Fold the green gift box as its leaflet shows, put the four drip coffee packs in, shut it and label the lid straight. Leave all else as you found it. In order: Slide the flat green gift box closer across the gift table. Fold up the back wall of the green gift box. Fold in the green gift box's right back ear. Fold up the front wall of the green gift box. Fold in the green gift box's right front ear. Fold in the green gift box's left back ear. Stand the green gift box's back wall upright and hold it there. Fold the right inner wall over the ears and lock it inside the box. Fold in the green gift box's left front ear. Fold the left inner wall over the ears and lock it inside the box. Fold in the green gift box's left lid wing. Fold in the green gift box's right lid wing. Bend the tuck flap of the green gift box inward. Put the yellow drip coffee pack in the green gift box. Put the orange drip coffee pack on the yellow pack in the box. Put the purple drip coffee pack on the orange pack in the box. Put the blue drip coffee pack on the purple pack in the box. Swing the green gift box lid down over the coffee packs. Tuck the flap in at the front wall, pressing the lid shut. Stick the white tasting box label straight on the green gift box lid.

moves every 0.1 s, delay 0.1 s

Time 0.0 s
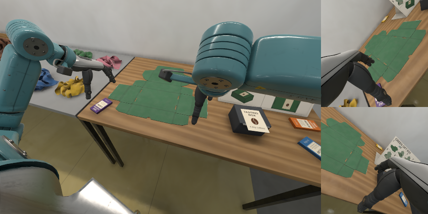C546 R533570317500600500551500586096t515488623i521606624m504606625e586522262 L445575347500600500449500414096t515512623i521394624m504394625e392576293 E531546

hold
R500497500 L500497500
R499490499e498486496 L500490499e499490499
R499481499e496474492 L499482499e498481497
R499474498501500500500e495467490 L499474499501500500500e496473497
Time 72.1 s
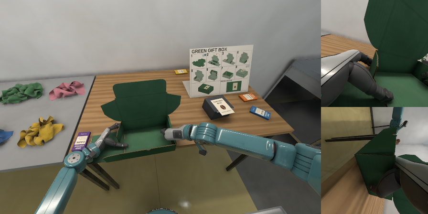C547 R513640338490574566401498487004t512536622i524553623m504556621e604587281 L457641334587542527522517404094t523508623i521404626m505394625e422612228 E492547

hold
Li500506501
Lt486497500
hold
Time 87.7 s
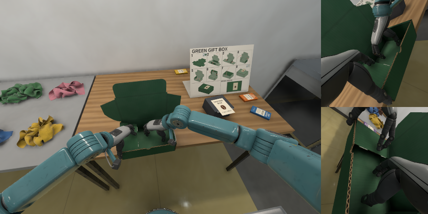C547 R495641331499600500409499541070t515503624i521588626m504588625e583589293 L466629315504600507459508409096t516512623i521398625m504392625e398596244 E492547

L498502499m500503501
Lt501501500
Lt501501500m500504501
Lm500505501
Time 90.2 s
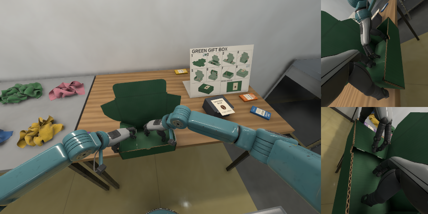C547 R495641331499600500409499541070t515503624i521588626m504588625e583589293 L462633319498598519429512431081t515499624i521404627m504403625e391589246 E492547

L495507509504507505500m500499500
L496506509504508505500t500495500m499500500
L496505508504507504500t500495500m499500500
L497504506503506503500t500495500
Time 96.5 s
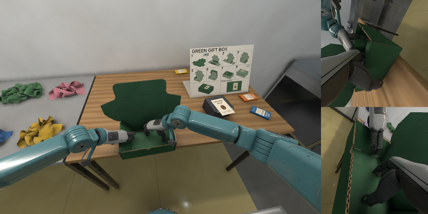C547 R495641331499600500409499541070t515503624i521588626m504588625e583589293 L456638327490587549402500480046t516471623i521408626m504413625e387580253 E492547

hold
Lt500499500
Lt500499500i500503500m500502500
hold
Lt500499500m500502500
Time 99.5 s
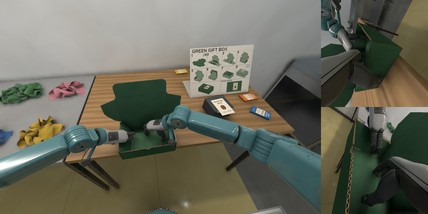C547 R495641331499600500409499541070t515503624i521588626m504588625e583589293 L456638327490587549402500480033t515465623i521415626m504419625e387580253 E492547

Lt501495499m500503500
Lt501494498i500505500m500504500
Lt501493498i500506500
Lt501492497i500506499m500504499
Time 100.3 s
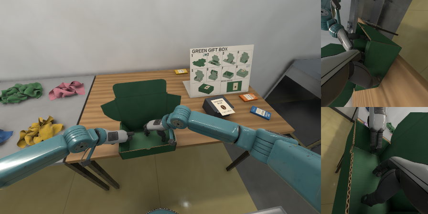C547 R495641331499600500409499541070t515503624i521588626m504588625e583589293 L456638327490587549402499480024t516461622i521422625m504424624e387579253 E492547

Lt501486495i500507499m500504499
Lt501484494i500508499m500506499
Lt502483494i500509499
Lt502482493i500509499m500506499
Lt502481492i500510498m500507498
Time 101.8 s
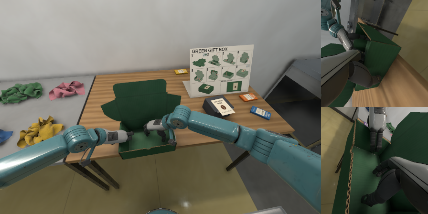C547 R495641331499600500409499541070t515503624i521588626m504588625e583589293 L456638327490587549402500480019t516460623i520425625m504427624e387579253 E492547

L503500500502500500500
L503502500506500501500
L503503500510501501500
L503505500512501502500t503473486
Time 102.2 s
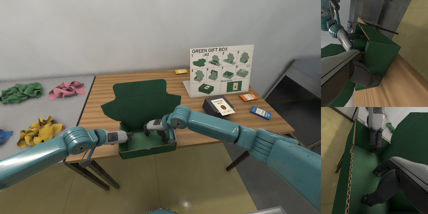C547 R495641331499600501409499541070t515503624i521588626m504588625e583589293 L455638327489584554402499480016t516459623i521427625m505429624e387581250 E492547

L503507500511500502500
L503510501507500501500
L502513502504500501500
L502517502502500501500t504475487i499514497
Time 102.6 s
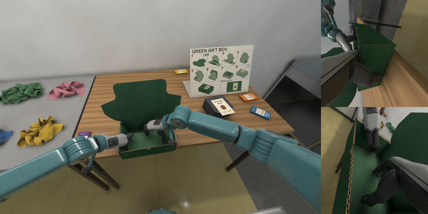C547 R495641332499600501409499541070t515503624i521588626m504588625e583589293 L455639328487576564402500480015t515458622i521428625m505429624e387584246 E492547

L502520502501500501500
L501523502501500501500
L501526503501500502500
L500526503501500503500
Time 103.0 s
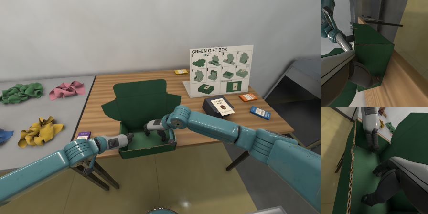C547 R495642332499600501409499541070t515504624i521589626m504589625e583589293 L456639328489574566402503480015t514460623i520429624m505430624e388586246 E492547

R500502503499500500500 L500502503500500500500
hold
hold
hold
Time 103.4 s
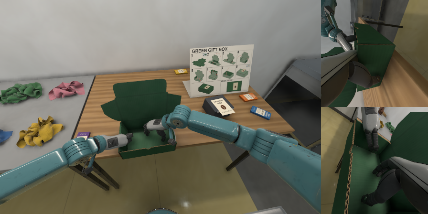C547 R495641331499600500409499541069t515504624i521587626m504589625e583588292 L456639328489576564402503480015t514460622i520429624m505430624e387585245 E492547

hold
R500505500 L501502500500500500500t503482492i500508498m500504498
R500508500 L501500500498501500500t500496499i500502500m500501500
R501511499 L501500501496501500500t500501500i500499500m500499500
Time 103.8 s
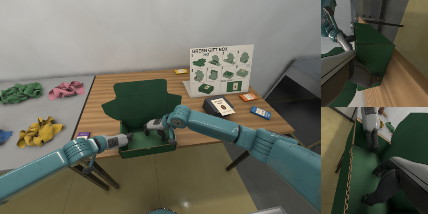C547 R495641332499600500409499541069t515503624i521586626m504589625e583589293 L456639328489576564402503480015t514460623i520429624m505430624e387584246 E492547

R502514499 L501500501495501500500t500501500i500499500m500499500
L501500501494501500500t500501500i500498500m500498500
L501500501494501500500t500501499i500497500m500497500
L500500502494501500500t501510500i500493500m500493500
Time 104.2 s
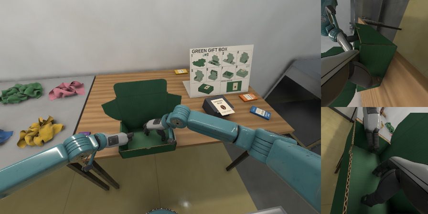C547 R494641332499600500409499541070t515502624i521586626m504589625e582589293 L456638328490580559402501481021t514463623i520426625m505428624e387582250 E492547

L500501502494500500500t501524500i500486500m500488500
L500501502494500500500t501523501i501485501m499489501
L500501502494501499500t501514501i501488500
Li501493500
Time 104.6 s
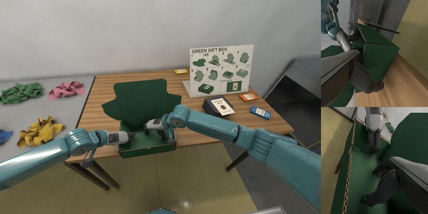C547 R494641332499600500409499541070t515502624i521585626m504589625e582589293 L456638328490585552402500482057t515485624i521410625m504415625e387579253 E492547

L499501501498500500500i500502500m500499500
Li500506500
Li500508500
L500501502i500507500
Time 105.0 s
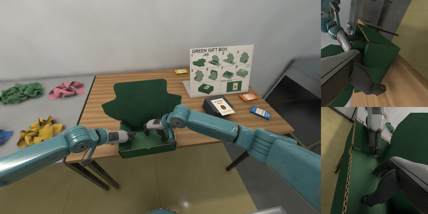C547 R494641332499600500409499541070t515502624i521585626m504589625e582589293 L456638328491586550402500482060t515487624i521410625m504413625e387579254 E492547

Li500506500m500502500
Li500505500m500503500
Lm500504500
Lm500501500
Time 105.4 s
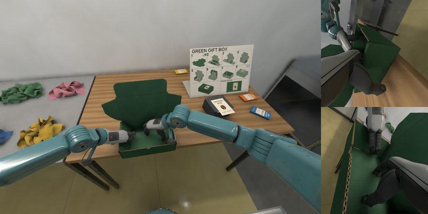C547 R494641332498600500409499541070t515502624i521585626m504589625e582589293 L456639328491586550402500482057t515487624i521415625m504416625e387579254 E492547

Lt500496500i500501500m500505500
Lm500505500
Lt500496500m500505500
Lt500496500i500500501m500499500
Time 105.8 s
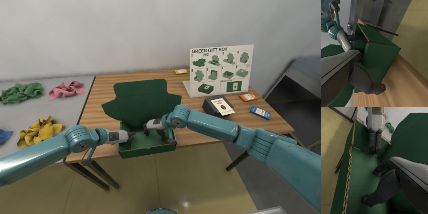C547 R494641332498600500409499541070t515502624i521585626m504589625e582589293 L456638328491586550402500482051t515484625i521416625m504420625e387579254 E492547

Lm500499500
Lt500497500
Lt500497500i500498500
Lt500496500
Li500498499
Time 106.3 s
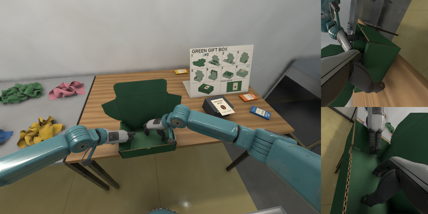C547 R494641332499600500409499541070t515502624i521585626m504589625e582589293 L456638328491586550402500482048t516480625i521414626m504419625e387579254 E492547

Lt499497500i500498500
Lt499497500i500498500
Lt500497500
Lt500497500i500499500
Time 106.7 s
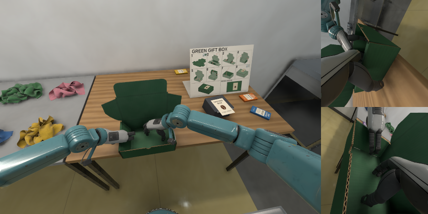C547 R494641332499600500409499541070t515502624i521585626m504589625e582589293 L456638328491586550402500482046t515476625i521412626m504418625e387579254 E492547

Lt500497500
Lt500497500
Lt500497500i500499500
Lt500497500
Lt500497500i500499500
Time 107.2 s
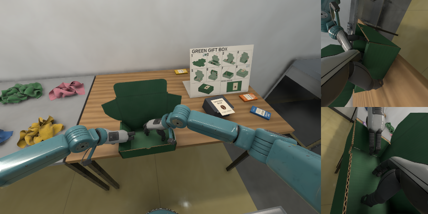C547 R494641332499600500409499541070t515502624i521585626m504589625e582589293 L456638328491586550402500482042t515472625i521411626m504418625e387579254 E492547

Lt500497500i500499500
Li500499500
Lt500498500i500499500
Lt500498500i500499500
Lt500497500i500498500
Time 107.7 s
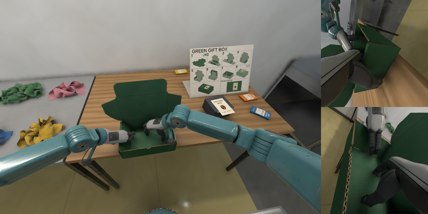C547 R494641332499600500409499541070t515502624i521585626m504589625e582589293 L456638328491586550402500482038t516467625i521409626m504418625e387579254 E492547

hold
Lt499497500
Lt499497500i500498500
Lt500499500
Lt501492497i499506500m500504499
Lt502481491i499515500m500509498
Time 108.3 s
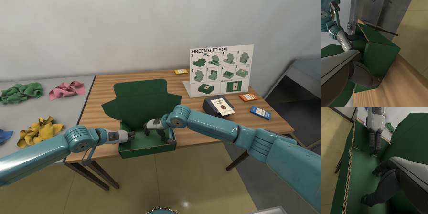C547 R494641332499600500409499541070t515502624i521585626m504589625e582589293 L456638328491586550402500482037t515465625i522407626m504418625e387579254 E492547

L500501501t502479491i499516500m500509498
Lt502479491i500512500m500508499
Lt503480490i500509499m500507498
Lt503477488i500509499m500508498
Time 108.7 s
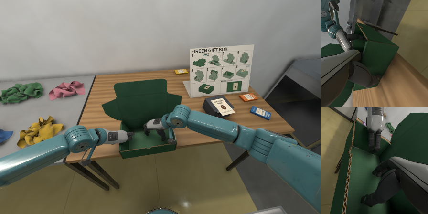C547 R495641332498600500409498541070t515502624i521585626m504589625e583589293 L455639328490586550402499482021t515458622i521421626m504424624e387579254 E492547

hold
Lt504473488i500512498m501512498
hold
Lt504473487
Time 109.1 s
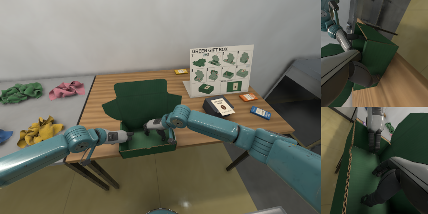C547 R495641332498600500409499541070t515502624i521585626m504589625e583589293 L455639328490586550402499482017t515457622i521424626m504426624e387579254 E492547

Lt504473486
hold
L506501501504501500500
L506502500510501501500
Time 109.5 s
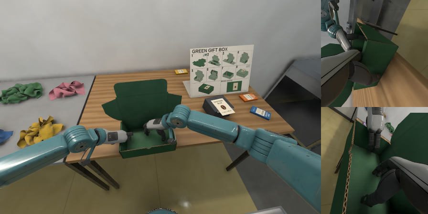C547 R495641332499600500409499541070t515502624i521585626m504589625e583589293 L455639328490586550402499482012t516455622i521428625m505429624e387579253 E492547

L505504500512501501500
L505506500512500501500
L505509501509500501500
L505513501i499507498
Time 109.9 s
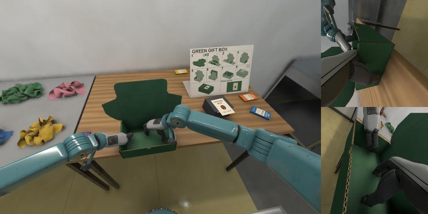C547 R495641333499600500409499541070t515502624i521585626m504589625e583589293 L455639329488577563402500481011t517455622i521428625m505430624e387583248 E492547

L504517501504501501500
L504521502505501501500
R502515499 L504524502i500506499
L503528502506501502500
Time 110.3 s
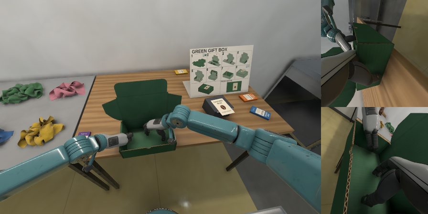C547 R495642333499600501409499541070t514502624i521586626m504589625e582589294 L455639329488576564402500481011t516457623i520430624m505431624e387584249 E492547

R500502503499500500500 L500502503500500500500t503472485
L499502503499500500500
hold
Lt504472486i500511497m500511497
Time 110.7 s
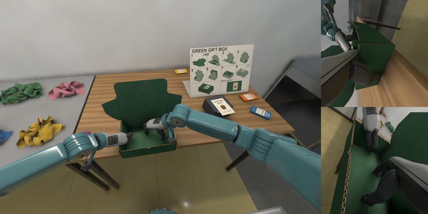C547 R495641332498600500409499542069t515503624i521586626m504588625e582588292 L455639328488579560402500480010t515455622i521429625m505430624e387582248 E492547

hold
hold
R500505500 L501503500501501500500
R500508500 L502503500498502499500
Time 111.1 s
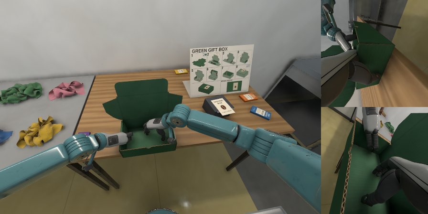C547 R495641332499600500409499542070t515504624i521587626m504589625e582589293 L455639329487578561402500480009t515454623i521429624m505430624e387583248 E492547

R500511500 L502503500496502499500
R501514499 L503503500495502498500
R502515499 L503503501495502498500
L504502501494502498500
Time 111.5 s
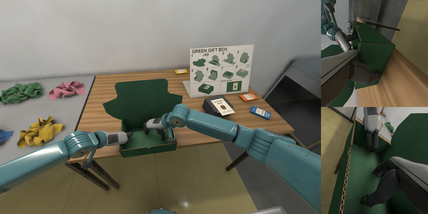C547 R494641333498600500409498542071t515501624i521586626m504589625e582589293 L455639329489582556402500481006t515453622i521432624m504432624e387580252 E492547

L505503500494502498500i500506498
L505503500494502498500
L506503500493502498500
L506503501493502498500i500506499
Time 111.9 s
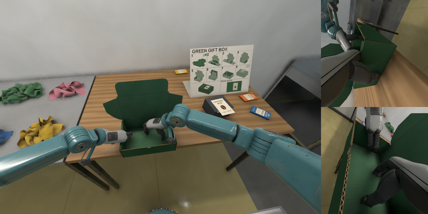C547 R494641333498600500409498542071t515501624i521585626m504588625e582589293 L455639329491585551402500482005t515452622i521432624m504433624e387578254 E492547

L506503500495502499500t504473486
L506503500497501499500
hold
Lt505473485
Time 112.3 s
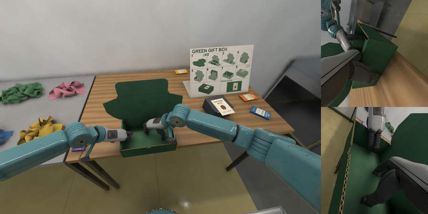C547 R494641333498600500409498542071t515501624i521585626m504588625e582589293 L455639329492588546401500484005t514452623i521433624m504433623e387576257 E492547

hold
hold
hold
L507503500504501500500
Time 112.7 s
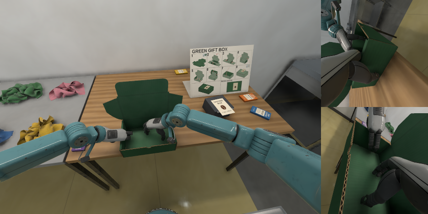C547 R494641333498600500409498542071t515501624i521585626m504588625e582589293 L455639329492589546401500483004t514452623i521433624m504433624e387576257 E492547

L508503500509501501500
L508502501512501501500
L508503501512501501500
L508504502512501501500
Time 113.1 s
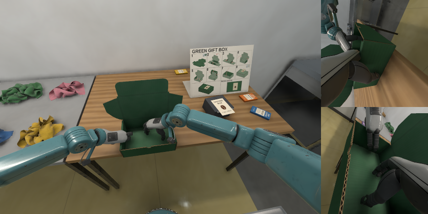C547 R494641334498600500409498542071t515501624i521585626m504588625e582589293 L455639330490582556401500484004t515452623i521433624m505433624e387580252 E492547

L508507502511501501500m500506498
L507510502508502501500
L507515502506502500500
L506518502505502500500
